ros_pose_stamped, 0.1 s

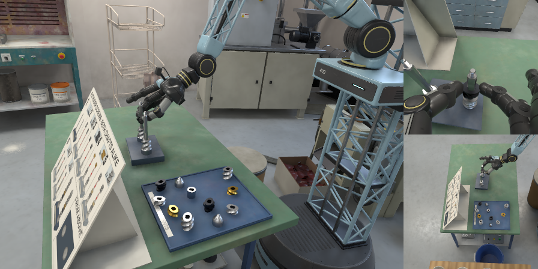R 905 -1 127, 78 18 -60, 22 -98 -1, 24, tips 0 -24 175, 30 99 175, 0 23 177, -30 95 177. Camera 948 927 532, -24 -86 -46, -97 24 6
pose: {position: {x: 0.9053, y: -0.0014, z: 0.1273}, orientation: {x: -0.888, y: -0.097, z: -0.446, w: 0.053}}
gripper: {position: 0.0241}
thumb: {thumb_x: 0.0000, thumb_y: -0.0241, thumb_z: 0.1750}
index: {index_x: 0.0303, index_y: 0.0993, index_z: 0.1749}
middle: {middle_x: 0.0000, middle_y: 0.0233, middle_z: 0.1770}
ring: {ring_x: -0.0303, ring_y: 0.0947, ring_z: 0.1765}

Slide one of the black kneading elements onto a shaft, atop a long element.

pose: {position: {x: 0.9045, y: -0.0014, z: 0.1108}, orientation: {x: -0.888, y: -0.096, z: -0.447, w: 0.053}}
gripper: {position: 0.0093}
thumb: {thumb_x: 0.0000, thumb_y: -0.0111, thumb_z: 0.1701}
index: {index_x: 0.0303, index_y: 0.0991, index_z: 0.1750}
middle: {middle_x: 0.0000, middle_y: 0.0022, middle_z: 0.1690}
ring: {ring_x: -0.0303, ring_y: 0.0944, ring_z: 0.1766}
